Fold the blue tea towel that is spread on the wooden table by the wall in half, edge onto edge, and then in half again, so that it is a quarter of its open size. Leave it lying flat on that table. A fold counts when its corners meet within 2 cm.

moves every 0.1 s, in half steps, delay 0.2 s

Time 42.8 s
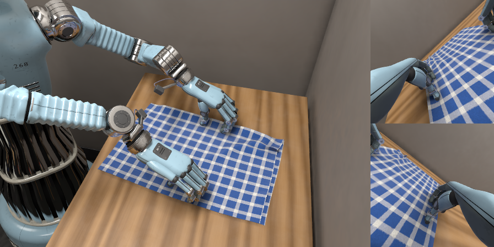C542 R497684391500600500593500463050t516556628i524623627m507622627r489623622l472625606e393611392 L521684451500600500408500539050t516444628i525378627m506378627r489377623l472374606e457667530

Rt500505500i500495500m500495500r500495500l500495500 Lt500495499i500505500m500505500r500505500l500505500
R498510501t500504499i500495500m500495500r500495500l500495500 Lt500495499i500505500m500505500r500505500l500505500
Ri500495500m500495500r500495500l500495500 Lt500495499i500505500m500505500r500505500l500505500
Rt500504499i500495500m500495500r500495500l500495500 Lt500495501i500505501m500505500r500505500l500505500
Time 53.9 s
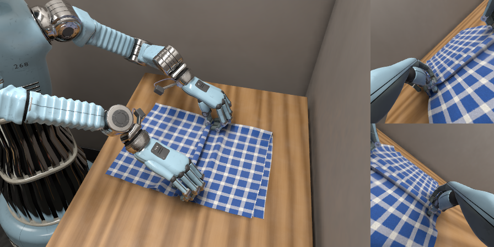C542 R496684392499600501593501463023t516575627i525614627m506614626r489611622l472614607e392610391 L521684451500600500408500539000t517425626i524408627m506408626r489410623l472407606e457667530

R502510499t500488503i500508501m500508501r500510501l500508500
R504510499500500500500t500476502i500514501m500514501r500516501l500514500
R506510498t500475500i500515500m500515500r500516500l500517499
R504512499t500478498i500512499m500512500r500511499
R504512499t500484497i500508499m500508500l500506499
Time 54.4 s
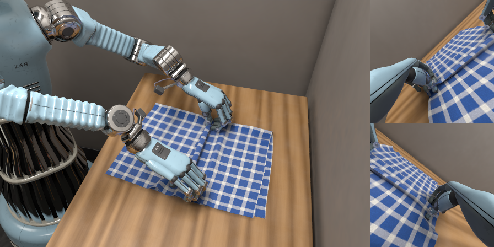C542 R497683391500600500593500463052t516557629i525626628m506626627r489626623l472627607e392610391 L521684451500600500408500539000t517425626i524408627m506408626r489410623l472407606e457667530

R504510499t500488498m500507500
R506510498t500490498i500505500
R506510498i500505500
R507510496m500503501
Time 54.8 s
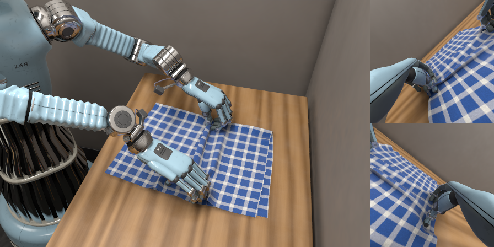C542 R498684391500600500593501463068t516547628i525630627m506632626r489631622l472633606e393611392 L521684451500600500408500539000t517425626i524408627m506408626r489410623l472407606e457667530

R507510496m500502501
R506510498t499500500i500499501m500500501r500494500l500495500
R504510499t499504501i500496501m500498501
R503510497t500507501i500495501m500497501
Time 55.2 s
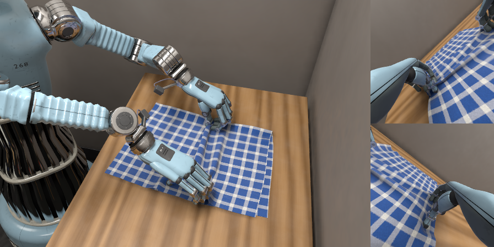C542 R499684391500600500593500463070t516545628i524630627m506633627r489630622l472632606e394612393 L521684451500600500408500539000t517425626i524408627m506408626r489410623l472407606e457667530

Ri500496500
Rm500499500
Rt500503500m500499500r500499500l500499500
Rl500498500
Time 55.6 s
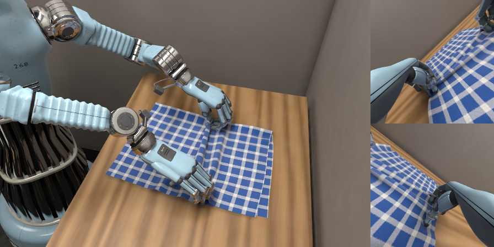C542 R500684390500600500593501463062t516550628i524626627m506630627r489625622l472627606e394612394 L521684451500600500408500539000t517425626i524408627m506408626r489410623l472407606e457667530

Rt500501499r500498500
R498512501t500505500i500496500m500497500
R498514501t500512500i500492500m500495500l500499500
Rt501518500i500488500m500492500r500498500l500498500
Rt501517499i499489499m500492500r500496500l500496500
Rt501515498i499489499m500492500r500494500l501494500
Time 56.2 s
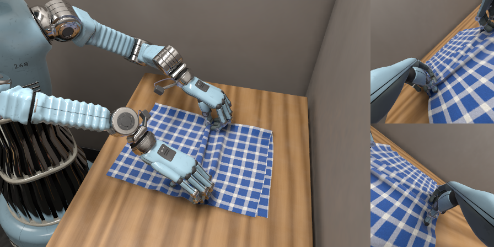C542 R500684390500600500593500463047t516558628i525619627m506625627r489623622l472626606e394612394 L521684451500600500408500539000t517425626i524408627m506408626r489410623l472407606e457667530

R497512499t501516497i499486499m500487500r500487500l501486500
Rt501510498i500490500r500488500
R498510501501500502500t500504499i501495500r500490500l500490500
R496510501t500499500m500496501r500493500l500494500
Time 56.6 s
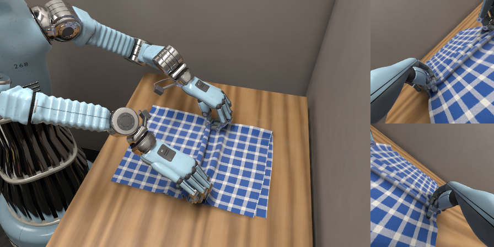C542 R500684390500600500593500463016t517576626i524604626m506612626r489611622l473613606e394612394 L521684451500600500408500539000t517425626i524408627m506408626r489410623l472407606e457667530

Rt499497500r500495500l500495500
Rt500497500i500501501
Rt500496501r500498500
Rt500500499i500496501m500495501r500494500l500495500
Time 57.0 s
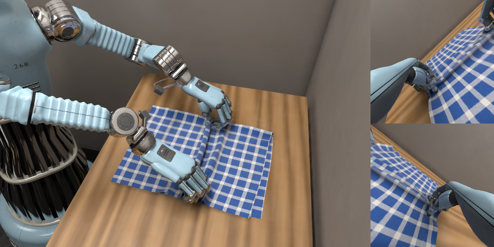C542 R499684391499600500593501463014t516575626i525604626m506609627r489604622l473606606e394612393 L521684451500600500408500539000t517425626i524408627m506408626r489410623l472407606e457667530

Ri500496501
Ri500497500
hold
Rt500499500
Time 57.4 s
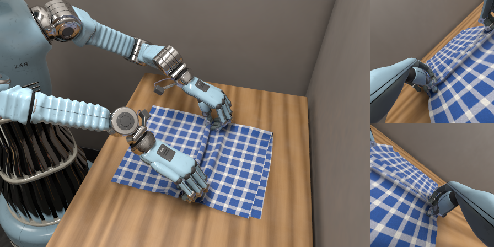C542 R499684390499600500593501463012t516575626i525601627m506605627r489598622l473601606e394612394 L521684451500600500408500539000t517425626i524408627m506408626r489410623l472407606e457667530

Rt500504499i500498500m500498500l500499500
R502510499t501509497i499494499m500496499
R504510499t501515494i499490498m500494499
R506510498t501513495i499491498r500499500l500499500
R506508498m500495500
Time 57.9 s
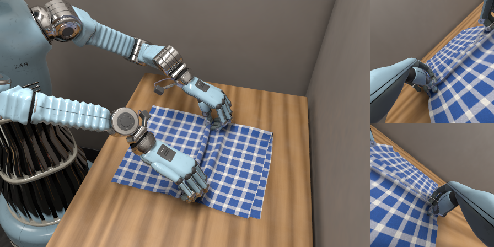C542 R500684390499600501593501463005t517579624i524598626m506603626r489598622l473600606e394613394 L521684451500600500408500539000t517425626i524408627m506408626r489410623l472407606e457667530

R505508496t501511496i499492498l500499500
Rt501511496r500499500l500499500
hold
Rt501512495i498492498m500496499r500499500l500499500
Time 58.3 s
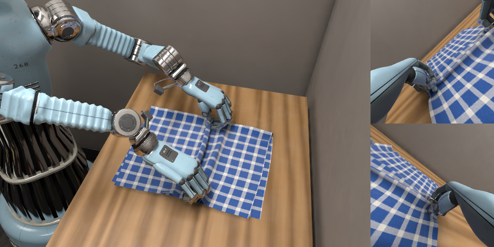C542 R501684390499600501593501463001t517581625i525597626m507600626r489597622l472600606e395614395 L521684451500600500408500539000t517425626i524408627m506408626r489410623l472407606e457667530

hold
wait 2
R500502500497500499500t501511495
R500496500497500497500t500506498i500497499m500501500r500504500l500504501
R500494500499500496500t500496501i500507501m500507501r500511500l500511501
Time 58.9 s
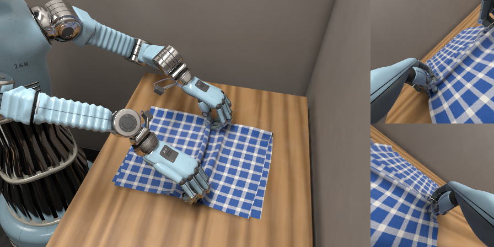C542 R501684390499600501593501463001t517581625i524597626m507600626r489596622l472599606e395613395 L521684451500600500408500539000t517425626i524408627m506408626r489410623l472407606e457667530

R497496499t500491501i501513501m500511501r500511500l501513501
Rt500490501i500513501m500510501r500511500l500511499
R496500501t500490501m500505500
Rt499490502i500502500
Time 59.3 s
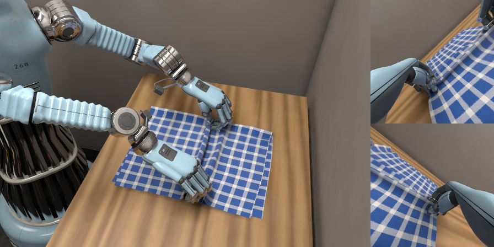C542 R501683390501600500593499463015t517576626i525606627m507608627r489607622l473610607e394612394 L521684451500600500408500539000t517425626i524408627m506408626r489410623l472407606e457667530

R496500501
Rt500499500
R496500501t501503498
hold
